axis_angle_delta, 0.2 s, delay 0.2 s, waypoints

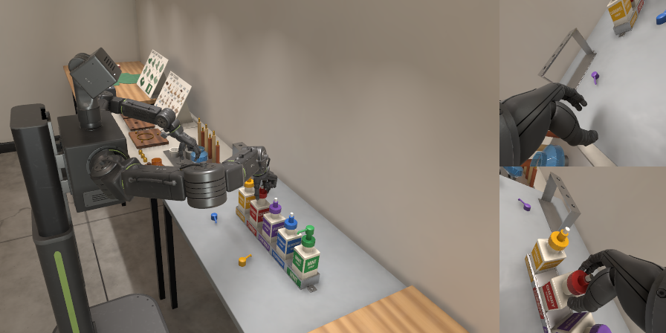R 538 -223 157, -1 -2 -100, 85 53 -2, 45, tips 12 11 104, 21 68 105, 6 68 105, -9 34 52, -18 34 48. L 453 269 90, 0 0 -100, -87 50 0, 45, tips 12 -11 104, 20 -68 105, 5 -68 106, -8 -34 55, -18 -33 50. Base. Camera -46 -1177 829, 43 78 -45, 88 -47 4

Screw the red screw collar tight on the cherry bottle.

right position: 0.2 0.1 0.0; rotation: 0.02 0.00 1.00 55.0; gripper: 4.4; thumb: 0.0 0.0 0.0; index: 0.0 0.0 0.0; middle: 0.0 0.0 0.0; ring: 0.0 0.0 0.3; little: 0.0 0.0 0.0
left position: 0.0 0.0 0.0; gripper: 4.5; thumb: 0.0 0.0 0.0; index: 0.0 0.1 0.0; middle: 0.0 0.0 0.0; ring: 0.0 0.0 0.0; little: 0.0 0.0 -0.1
base: 0.0 0.0 0.0
